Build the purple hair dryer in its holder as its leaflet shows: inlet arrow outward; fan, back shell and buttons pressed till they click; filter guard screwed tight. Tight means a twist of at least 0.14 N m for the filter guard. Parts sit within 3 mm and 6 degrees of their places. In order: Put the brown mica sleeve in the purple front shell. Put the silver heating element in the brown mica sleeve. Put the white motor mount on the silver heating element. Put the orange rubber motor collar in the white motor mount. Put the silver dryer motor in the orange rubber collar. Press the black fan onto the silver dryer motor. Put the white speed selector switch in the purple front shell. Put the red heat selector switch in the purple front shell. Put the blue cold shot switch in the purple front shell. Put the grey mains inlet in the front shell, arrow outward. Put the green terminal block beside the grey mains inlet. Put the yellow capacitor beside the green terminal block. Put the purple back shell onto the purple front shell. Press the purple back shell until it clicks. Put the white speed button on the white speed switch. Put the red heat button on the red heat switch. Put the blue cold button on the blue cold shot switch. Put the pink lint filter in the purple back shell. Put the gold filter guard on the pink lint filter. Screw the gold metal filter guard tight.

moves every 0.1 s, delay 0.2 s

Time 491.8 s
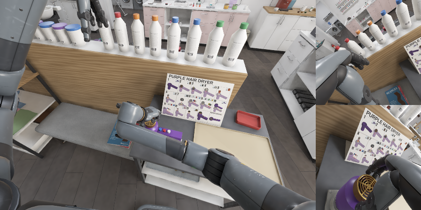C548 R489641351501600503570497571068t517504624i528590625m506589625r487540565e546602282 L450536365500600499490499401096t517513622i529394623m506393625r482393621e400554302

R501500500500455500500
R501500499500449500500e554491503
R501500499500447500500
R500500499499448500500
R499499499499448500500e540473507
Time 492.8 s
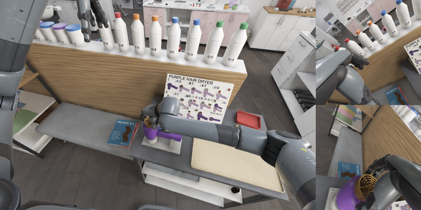C548 R489641350500600503420498561068t517504624i527589625m506589625r487540566e586586288 L450536365500600499490499401096t517513622i529394623m506393625r482393621e400555302

R500498502499458500500t500505500i500496500m500495500
R499498501499458500500t500505500i500496500m500495500
R498498499499461501500t500504500i500496500m500495500
R498498499499467501500t500504500i500496500m500495500
R499498499499479501500t500504500i500495500m500501500
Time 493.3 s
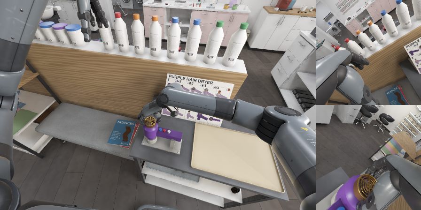C548 R490641351499600502401500488058t517509624i527585625m506584625r487540566e580572299 L450536365500600499490499401096t517513622i529394623m506393625r482393621e400555302

R499499499500491500500t500499500i500495500m500502500
R500500499500506500500i500495500
R500500500500520500500t500505500i500499500m500496500
R501501500500531499500t501513499i500498499m500493499r500500497
R501501500500538500500t501519498i500495499m500491498
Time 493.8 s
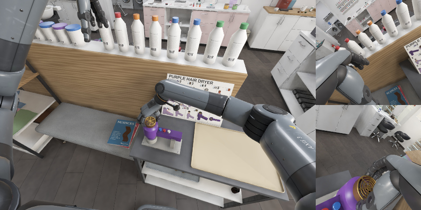C548 R489641351498600501403499476055t517509624i526579625m506583625r487540566e575573300 L450536365500600499490499401096t517513622i529394623m506393625r482393621e400555302

R500501500500541501500t501516498i500493499r500500497e526506486
R500500499500542501500t501516498i499491499m500490498r500500497e520519482
R499500499500541501500r500500497
R499500500501545500500r500500497
R500500500501549500500
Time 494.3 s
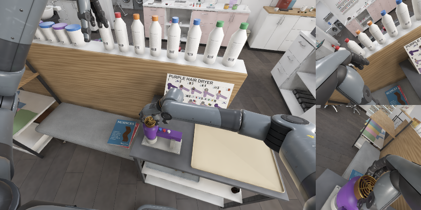C548 R489641350499600501408498540051t517513623i527580624m506582624r487540562e586576294 L450536365500600499490499401096t517513622i529394623m506393625r482393621e400554302

R500500501501552500500r500501497
R500500501501553500500
R501500501501553500500
R501500501501553500500r500501499
R501500500501553499500e451512501
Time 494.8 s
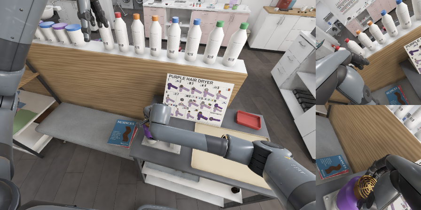C548 R489641351499600502476498597051t517513623i527580624m506581624r487541558e579595285 L450536365500600499490499401096t517513622i529394623m506393625r482393621e400554302

R501500500500553499500t501514499i499493500m500492499r500501499
R501500500500546499500t500507500i500497500m500496500e451501502
R501500499500536499500t500500499i500501500m500501500r500499501
R501500499500522499500t500499500i500501500m500501500r500499501
R501500499500509499500t500499500i500502500m500502500
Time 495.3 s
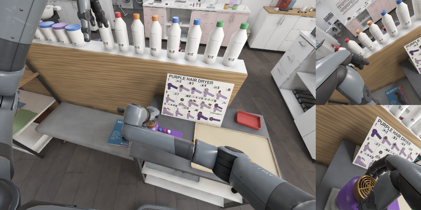C548 R489641351500600503561498579052t517512624i527580625m506582625r486543557e554602283 L450536365500600499490499401096t517513622i529394623m506393625r482393621e400554302

Rt500498500i500502500m500502500
Rt500497500i500504500m500504500
Rt500494500i501506500m500505500r500499504
Rr500499505
Rt500497500r500499506
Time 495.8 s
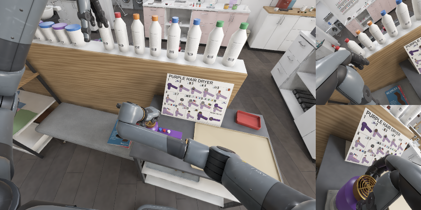C548 R489641351501600503571497570062t517507623i527586625m506587625r487541559e547601283 L450536365500600499490499401096t517513622i529394623m506393625r482393621e400555302

Rr500500505
R500500499500493500500i500501500
R500499499500482500500r500500502
R501499500500470500500
R501500500500459500500e546495504
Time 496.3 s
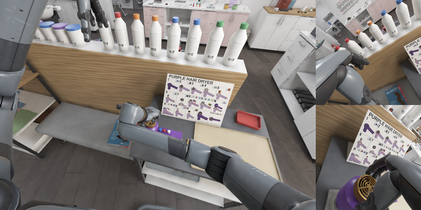C548 R489641351501600503566497575068t517504623i527589625m506589625r487540566e549601283 L450536365500600499490499401096t517513622i529394623m506393625r482393621e400555302

R501500500500452500500
R501500500499450500500
R501500499499450500500e546482503
R500499499500450500500
R500499500500451501500
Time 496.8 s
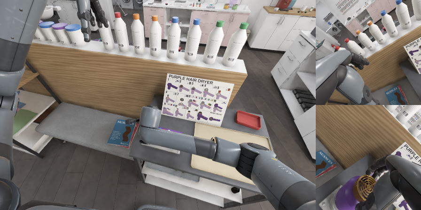C548 R489641351501600503482498598068t517504623i527589625m506589625r487540566e575596285 L450536365500600499490499401096t517513622i529394623m506393625r482393621e399555302

R500500500499451501500e526464514
R501499500499452501500
R501498501500455501500
R501499501499458500500t500505500i500496500m500496500
R501499502499460500500t500506500i500495500m500495500
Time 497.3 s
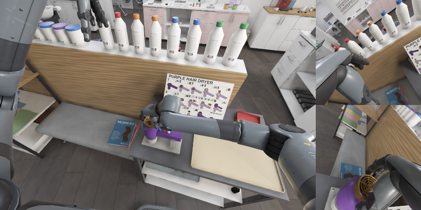C548 R489641350499600502417498555068t517504623i527589625m506589625r487540566e586582291 L450536365500600499490500401096t517513622i529394623m506393625r482393621e400554302

R499498501499461500500t500506500i500495500m500495500
R499498500499464501500t500505500i500495500m500495500
R498498500499468501500t500504500i500495500m500495500
R499498499499479500500t500504500i500499500m500498500
Rt500505500i500498500m500498499
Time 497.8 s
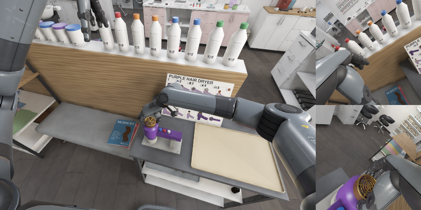C548 R490641351498600501402499483055t517511623i527582625m506582625r487540566e577571300 L450536365500600499490499401096t517513622i529394623m506393625r482393621e400554302

R500499500500498500500t501512499i500495500m500496499r500500497
R500499499500500500500t501518498i499492499m500492498
R500499499500509500500r500500497
R500500500500520500500t501518498i499490499m500490498r500500497
R500500501500530500500r500500497
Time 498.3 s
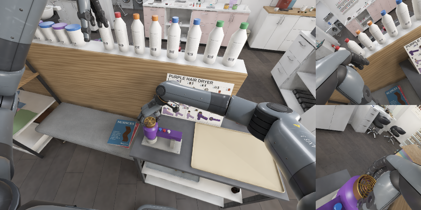C548 R489641351499600501403499477052t517513623i527581625m506581624r487540564e575571301 L450536365500600499490499401096t517513622i529394623m506393625r482393621e400554302

R500500500500537500500r500500497e523503489
R500500499500540501500m500491499r500500497e521517483
R500501498501541501500
R499500499501541501500r500501498
R499501499501545500500
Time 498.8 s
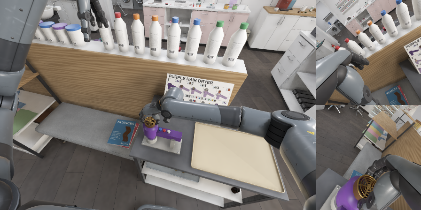C548 R489641351499600501410499544052t516513624i527581625m506581625r487540559e586576294 L450536365500600499490499401096t517513622i529394623m506393625r482393621e400555302

R499501500501550500500
R499501500501552500500t503518498m500491498r500501499
R500501500501553500500
R500501500501549500500e461523495
R500501500500543499500
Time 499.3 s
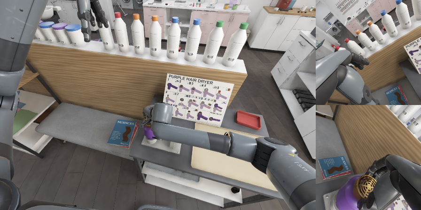C548 R489641351499600502469498595052t516513624i527581625m506581625r487542557e580592286 L450536365500600499490499401096t517513622i529394623m506393625r482393621e400555303

R500501500500536499500
R500501499500530499500e470503503
R500501499500525499500
R500501500500520499500
R500501499500513499500
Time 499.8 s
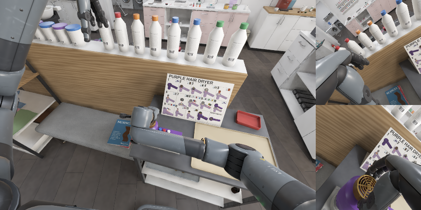C548 R489641351500600503536497593052t515513623i527581625m506581625r487542557e563600285 L450536365500600499490499401096t517513622i529394623m506393625r482393621e400554302

hold
Rt506518498r500501500
R501500499500501500500
hold
R501501500500503500500
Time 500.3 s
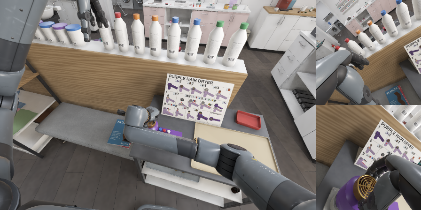C548 R489641351501600503550497587052t515513623i527581625m506581625r486543557e556600285 L450536365500600499490499401096t517513622i529394623m506393625r482393621e400555302

R500501500500505500500
R500501500500509500500
R500501500500513500500
R500501500500513500500
R500501500500511499500
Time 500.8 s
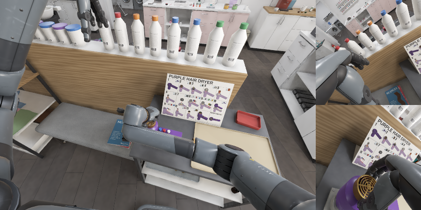C548 R489641351501600503560497580051t515513623i527581625m506581625r486543557e552601285 L450536365500600499490499401096t517513622i529394623m506393625r482393621e400555302

R500500500500508499500t508518498
hold
hold
Rt507513499i499494500m500494499
R500500500500501500500t502504500i500498500m500498500
Rt500499500i500501500m500501500
